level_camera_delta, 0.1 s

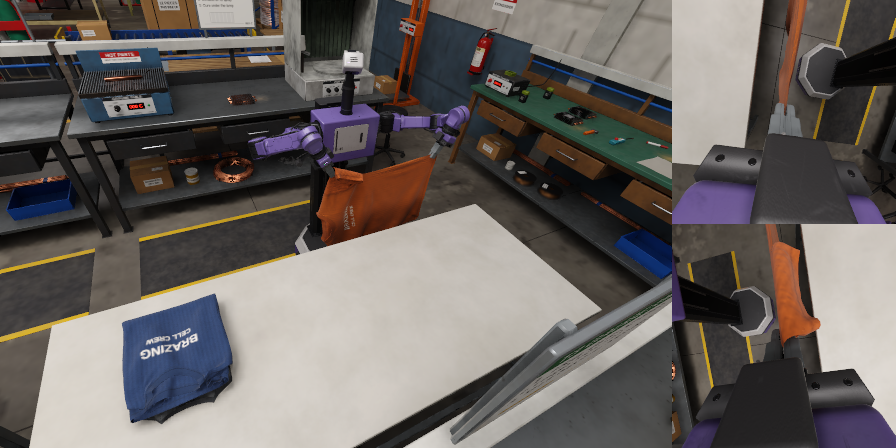R 33 749 1145, 44 86 25, 43 4 -90, 7. L 527 766 1381, -36 93 -13, -43 -4 90, 3. Base. Camera 1909, 5 67 74, 100 -7 0

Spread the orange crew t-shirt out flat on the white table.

R511538475503500502501 L511538478502500500498 B500500500
